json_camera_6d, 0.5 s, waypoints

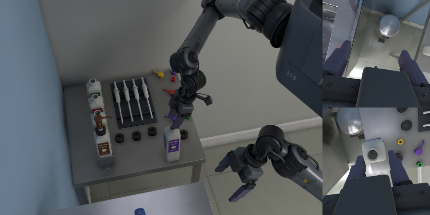R 49 46 1563, -29 65 70, -22 -76 61, 46. L 199 229 1251, -47 66 58, -31 -74 59, 94. Base. Camera 2243, 0 -62 -78
{"right": {"position": [0.049, 0.046, 1.563], "rotation": [-0.931, -0.026, -0.364, -0.219, -0.759, 0.614], "gripper": 0.046}, "left": {"position": [0.199, 0.229, 1.251], "rotation": [-0.824, -0.100, -0.558, -0.313, -0.741, 0.594], "gripper": 0.094}, "base": [0.000, 0.000, 0.000]}

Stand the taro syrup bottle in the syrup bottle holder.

{"right": {"position": [0.057, 0.053, 1.559], "rotation": [-0.933, -0.020, -0.361, -0.219, -0.762, 0.609], "gripper": 0.046}, "left": {"position": [0.199, 0.229, 1.251], "rotation": [-0.823, -0.100, -0.559, -0.313, -0.741, 0.594], "gripper": 0.094}, "base": [0.000, 0.000, 0.000]}
